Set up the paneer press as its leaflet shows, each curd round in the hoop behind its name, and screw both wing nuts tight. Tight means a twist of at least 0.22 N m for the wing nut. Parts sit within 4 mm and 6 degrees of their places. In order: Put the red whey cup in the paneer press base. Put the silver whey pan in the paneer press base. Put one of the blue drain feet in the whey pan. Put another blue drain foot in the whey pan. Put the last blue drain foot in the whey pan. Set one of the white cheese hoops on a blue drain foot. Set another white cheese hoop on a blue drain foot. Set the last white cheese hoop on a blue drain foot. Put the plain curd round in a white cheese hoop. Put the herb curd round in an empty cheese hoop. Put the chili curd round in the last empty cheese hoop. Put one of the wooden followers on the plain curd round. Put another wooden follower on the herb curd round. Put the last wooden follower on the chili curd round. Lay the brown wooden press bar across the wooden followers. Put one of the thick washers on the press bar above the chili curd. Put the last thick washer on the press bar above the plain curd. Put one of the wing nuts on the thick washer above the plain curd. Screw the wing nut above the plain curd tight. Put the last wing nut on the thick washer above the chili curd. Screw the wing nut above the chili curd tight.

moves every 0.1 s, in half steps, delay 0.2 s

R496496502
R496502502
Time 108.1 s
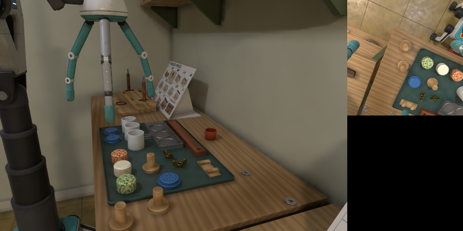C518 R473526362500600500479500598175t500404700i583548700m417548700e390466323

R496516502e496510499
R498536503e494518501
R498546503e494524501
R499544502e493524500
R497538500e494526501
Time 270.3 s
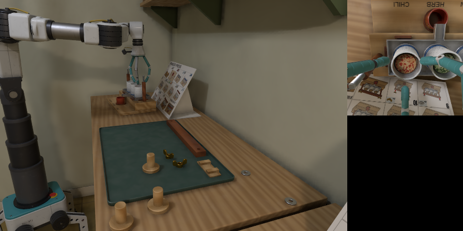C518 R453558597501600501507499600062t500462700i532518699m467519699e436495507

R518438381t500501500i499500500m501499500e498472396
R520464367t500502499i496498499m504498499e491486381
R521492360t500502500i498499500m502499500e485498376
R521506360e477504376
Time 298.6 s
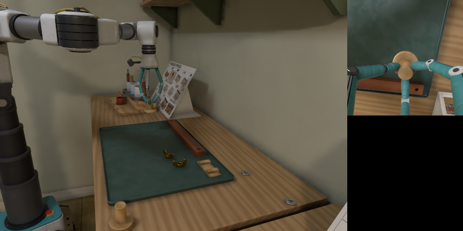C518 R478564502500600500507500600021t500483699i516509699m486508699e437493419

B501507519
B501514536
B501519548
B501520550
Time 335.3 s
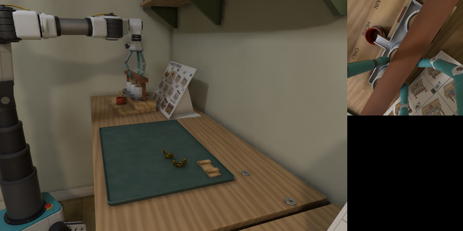C518 R447554619497600499590503544068t500453703i533517703m466516703e433487529

Rt500480496i522514494m479514495
hold
hold
R498492499
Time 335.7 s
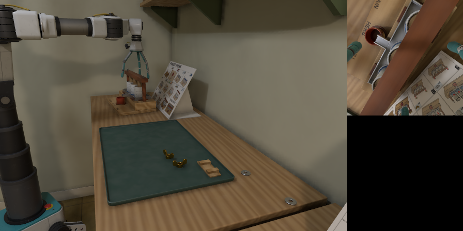C518 R447554619497600499590503544174t500406700i581546700m420546700e433487529

R497484498
R498474496
R496464492
R496458478
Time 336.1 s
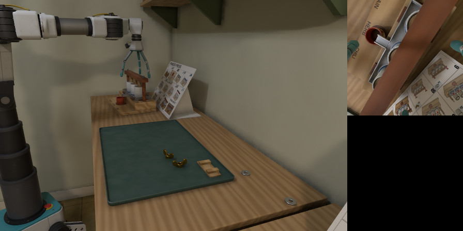C518 R447553619497600498590503544175t500403699i583548699m417548699e433487529

R498456462501500498500t500503500i497499500m503498500
R499462446t500509500i492496500m508496500
R500468434t500512500i489494500m511494500e533486435
R499476428t500512500i490494500m510494500
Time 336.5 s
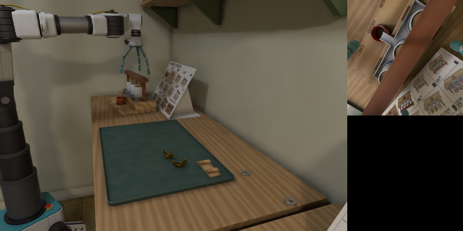C518 R447547615498600499590502544175t500405699i581547700m419547700e435484525

R502482425t500512500i490494500m510494500
R500486424t500512500i490494500m510494500
R500490424500500500500t500512500i490494500m510494500
R500492424t500512500i490494500m510494500
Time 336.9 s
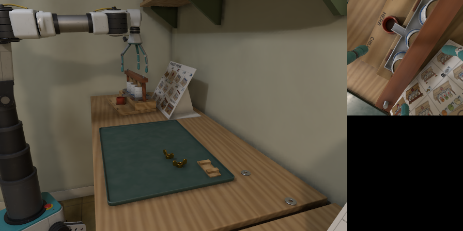C518 R448543603498600500590502544142t500422700i567539700m433539700e440482513

R500494424t500512500i490494500m510494500
R500496424t500512500i490494500m510494500
R500498424t500512500i490494500m510494500
R500498424t500512500i490494500m510494500
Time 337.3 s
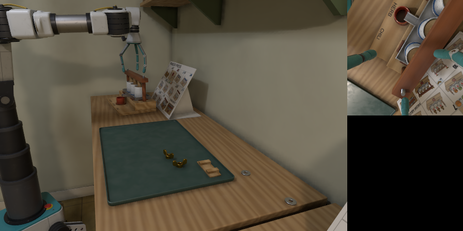C518 R448542590499600500590501544112t500438700i554531700m446531700e445483500

R500498424498500499500t500512500i490494500m510494500
R500500424t500512493i489494497m510494497e508500423
R500500424t500512482i489494487m510494487
R500500424500500500500t500512473i490494478m510494479
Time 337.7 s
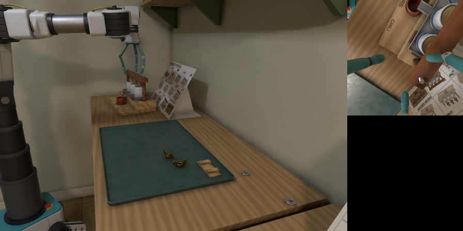C518 R449543577499600500590501544081t500454699i541524699m458524699e447484488

R500498424t500511476i490494472m511494472
R500500424t500502493i494497488m506497488
R500502424t500502499i498499499m503499499
R500504424500500500500t500500498i501501497m499500497
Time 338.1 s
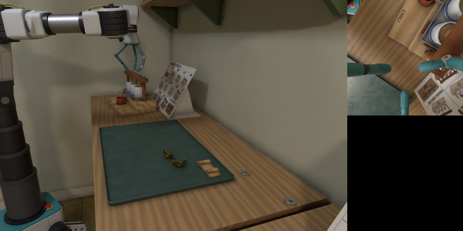C518 R450543564499600500590500544046t500471670i526514672m474515673e448484475

R500504424t500504495i499499494m501499494
R499504426
R499506428498500499500t500500499i500500498m500501498
R499508438t500503499i496498498m504498498
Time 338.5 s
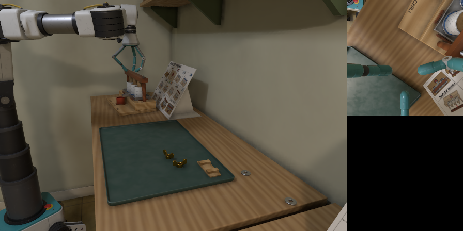C518 R451544551500600501590500544044t500472668i525514668m475514669e447485462

R500510451t500501500i499500500m501500500
R499510467t500503499i497498499m503498499
R498510482500500500500t500499501i501500501m499500501
R497506490
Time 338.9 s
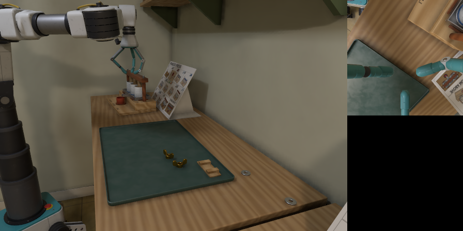C518 R451546541500600500590500544039t500474667i522513667m477513667e444486451

hold
hold
hold
hold
B497497506
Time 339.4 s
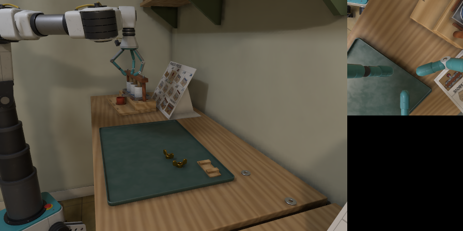C518 R451547539500600500590500544040t500473668i523513668m477513668e444486449

B490491516
B483483527
B477476538
B472470548
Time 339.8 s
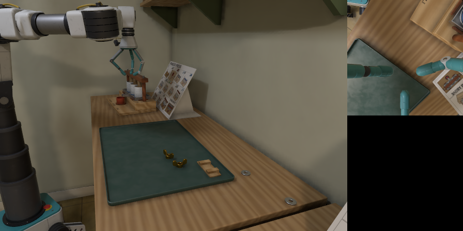C518 R450547541500600500588500547040t500473668i523513668m477513668e445486449

B466465557
B462460565
B459456571
B457453575
